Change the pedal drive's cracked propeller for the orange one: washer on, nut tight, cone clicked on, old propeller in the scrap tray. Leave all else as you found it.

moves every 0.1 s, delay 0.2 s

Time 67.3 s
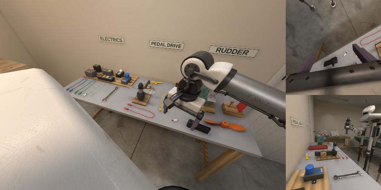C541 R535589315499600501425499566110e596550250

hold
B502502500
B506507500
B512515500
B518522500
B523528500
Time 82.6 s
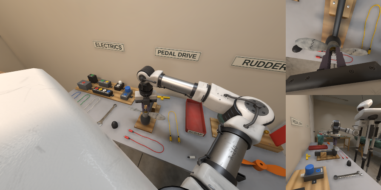C541 R503616352500600500599500517016e577563300

R501499500499446500500
R501499500499445500500
R501499500499445500500
R502499500499446500500
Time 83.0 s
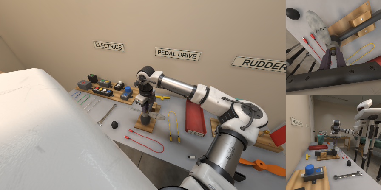C541 R502616351500600500555500584016e578568301

R502499501499446500500
R502499501499446500500e500495499
R502499501499446500500
R502499501499445500500
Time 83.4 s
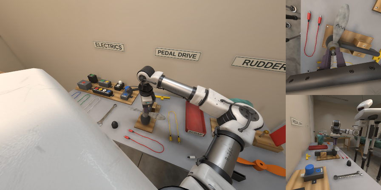C541 R502616351499600500476499597016e578572302

R502499502499445500500
R501499502500446500500e499495500
R501499502500446500500e500488498
R501499502500446500500
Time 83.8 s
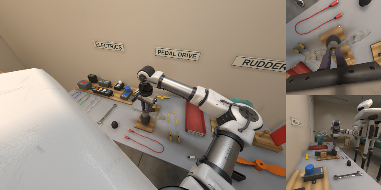C541 R502616351499600500412499548016e578572302

R501499502500446500500
R501499502500449500510
R500499502500468500500
R500499502500489500500
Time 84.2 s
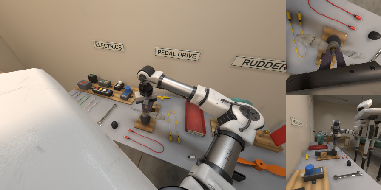C541 R503616351500600500405500469016e578571302

hold
hold
R500500501500500500500
R500501500500504500500
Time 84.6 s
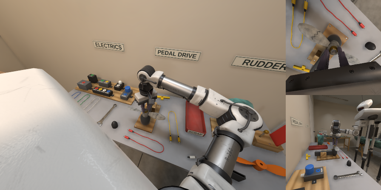C541 R503616352500600500412500452026e578572302

R500500500500523500500
R500500500500542500500
R500500500500551500500
R500500500500553499500
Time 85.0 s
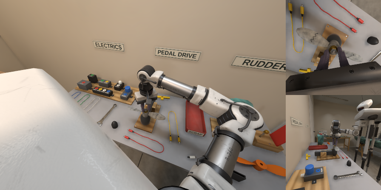C541 R503616352500600500404500473026e577571302

R500500500500554499500
R499500500501554500500
R500500500501553500500
R500500499500553500500
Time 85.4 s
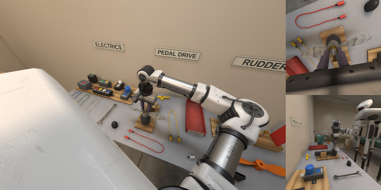C541 R503616352500600500414500551026e577567301

R500500500500553500500
R500500500501554500500e500491497
R501500500501554500500
R501500500500553500500
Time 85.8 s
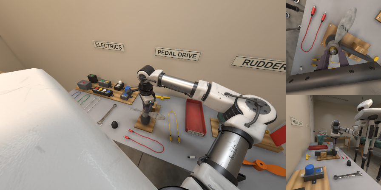C541 R503616352500600500477500597026e577561300

R500500500500553500500
R500500500500553499500
R500499500500553499500
R500500500501554500500
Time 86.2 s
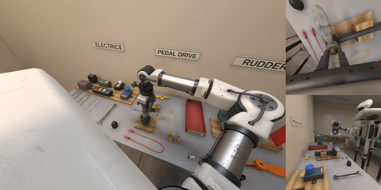C541 R503616352500600500554500584026e577557299

R500500500501554500500e501500499
R500499500500553500500e501504501
R499500500500553500500e500499500
R500500500500553499500e500502501
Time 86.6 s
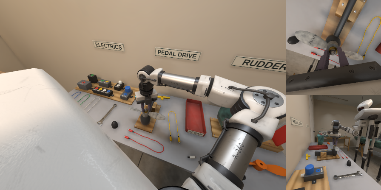C541 R503616352500600500598500519026e576552298

R500500500500553499500
R500500500501554500500e499494498
R500500500501554500500e501503500
R500500500500553500500
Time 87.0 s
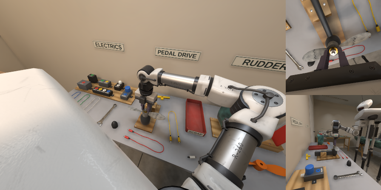C541 R503616352500600500582500443026e575552298

R500500500500552500500e497492499
R500499500500548499487e500503502
R500500500500531499500
R500501500500512500500
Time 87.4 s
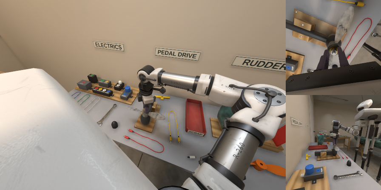C541 R503616352500600500517500401026e575550297

R500500500
hold
hold
hold
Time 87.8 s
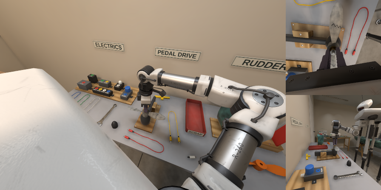C541 R503616351500600500498500400016e576552298

R500500501500500500495
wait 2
R500500501500478500500e503510502
R500500501500455500500
R500500501500447501500
R500500501500446501500
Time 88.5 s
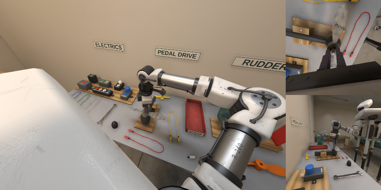C541 R503616351500600500520500402016e576553298

R500500501500446500500
R500500500500446500500
R500500500499446501500e502515503
R500500500499447500500
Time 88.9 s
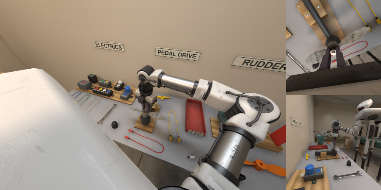C541 R503616352500600500585500447016e577559300

R500500500500447500500
R500500500500447500500
R501500500499446500500e500513503
R501500500499446500500
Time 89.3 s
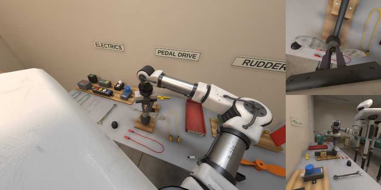C541 R503616352500600500597500524016e577565301

R501500500500447500500
R501500500500447500500
R501500501499447500500
R501500501499447500500e501497499
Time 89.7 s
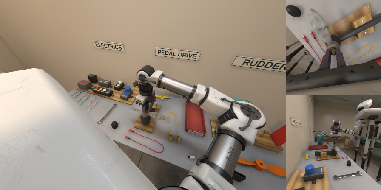C541 R502616351500600500541500591016e577570302

R501500501499447500500e501493498
R502499501500446500500
R502499501500446500500
R501499501499447500500
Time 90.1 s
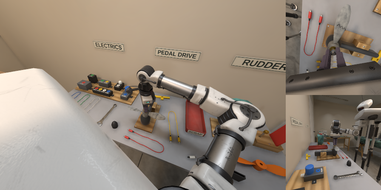C541 R502616351500600500472500596016e577569302

R501499502500447500500e501492498
R501500502500447500500
R501500502500447500500
R501499502500447500500
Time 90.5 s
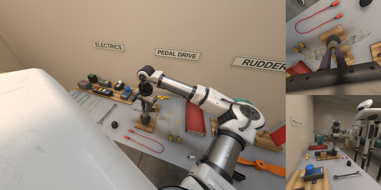C541 R502616351500600500411500546016e577570302

R501500502500447500500
R501500502500450500510
R500500502500469500500
R500500502500489500500
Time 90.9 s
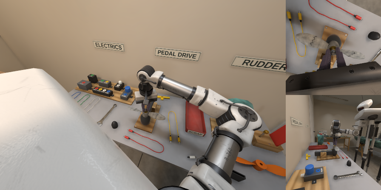C541 R503616351500600500408500461016e577573303

hold
hold
hold
R500500500500504500500e500495499
R500500500500522500500e501478495
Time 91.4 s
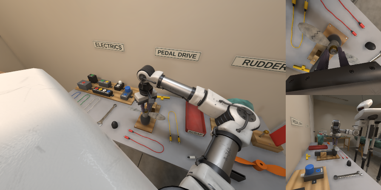C541 R503616352500600500412500452026e577573303

R500499500501542500500
R500499500501552500500
R500500500500553500500
R501500500500553500500
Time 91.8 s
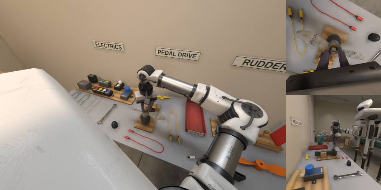C541 R503616352500600500402500483026e577567301

R500500500501554500500
R500500499501554500500
R500500500500553500500
R500500500500553500500e499495499
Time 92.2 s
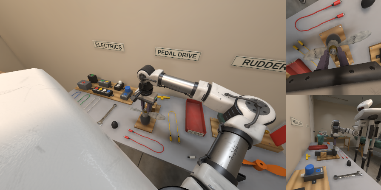C541 R503616352500600500419500559026e577562300

R500500500500553500500
R500500500500554500500
R500500500500554499500
R500500500501553499500
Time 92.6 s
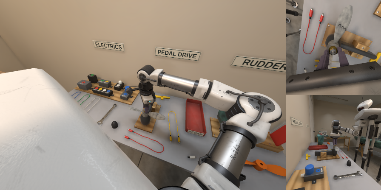C541 R503615351500600500486500599026e577558299

R500500500501553500500
R500500500500553500500e499495499
R500499500500553500500e502505501
R500500500501554500500e502506501
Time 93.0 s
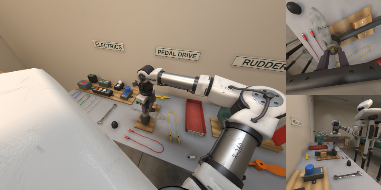C541 R503616352500600500562500578026e575551298

R500500500501554499500
R500500500500553499500e500502501
R500500500500553500500e501504501
R500501500500553500500
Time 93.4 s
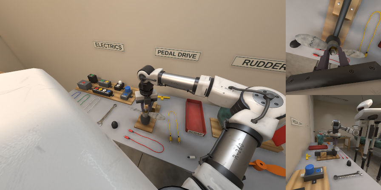C541 R503616352500600500600500499026e575552298

R500500500500553500500e500500500
R499499500501554500500e501503500
R500500500501554499500e500499499
R500500500500552499500e500502501
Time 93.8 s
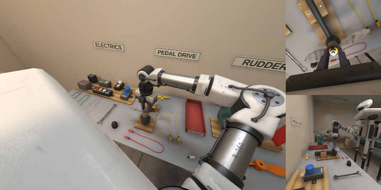C541 R503616352500600500576500435026e576552298

R500500500500548500486
R500500500500531500500e500497499
R500500500500512500500
hold
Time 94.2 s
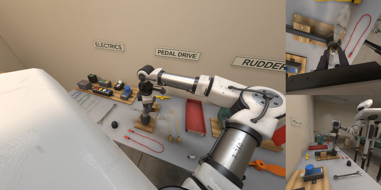C541 R503616352500600500509500400026e575552298

hold
R500500501500500500500
R500500501500500500495
hold
hold
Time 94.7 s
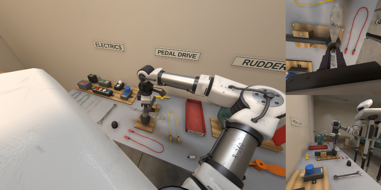C541 R503616351500600500498500400016e575552298

R500500501500477500500
R500500501500455500500
R500500501500447501500
R500500501500446501500
R500500501500446500500
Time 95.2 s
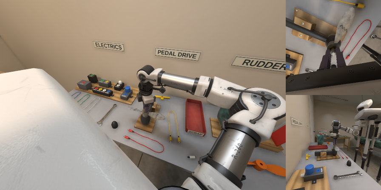C541 R503616351500600500539500408016e576554298

R500500501500446500500e502516504
R500500500500447501500
R500500500499447500500
R500500500499446500500
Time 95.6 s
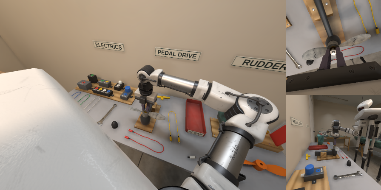C541 R503616351500600500597500474016e577562300

R500500500500446501500
R501500500500447501500
R501500500499447500500e500513503
R501500501499447500500
